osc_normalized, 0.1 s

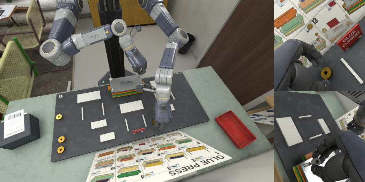R 430 73 132, 0 1 -100, 82 57 0, 9, tips 16 35 124, 24 60 125, 6 58 125, -10 43 56, -22 41 51. L 698 95 53, 0 0 -100, -98 18 0, 35, tips 15 -22 124, 24 -72 126, 6 -72 126, -10 -40 66, -21 -39 60. Base. Camera 870 -79 654, -51 18 -84, 25 97 5

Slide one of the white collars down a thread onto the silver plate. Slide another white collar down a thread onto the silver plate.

[-0.011, 0.008, -0.028, 0.000, 0.000, 0.000, 1.00, 0.000, 0.000, 0.000, 0.000, 0.000, 0.000, 0.000, 0.000, 0.000, 0.000, 0.000, 0.000, 0.000, 0.000, 0.000, 0.000, 0.000, 0.000, 0.000, 0.000, 0.000, 0.27, 0.000, 0.000, 0.000, 0.000, 0.000, 0.000, 0.000, 0.000, 0.000, 0.000, 0.000, 0.000, 0.000, 0.000, 0.000, 0.000, 0.000, 0.000]
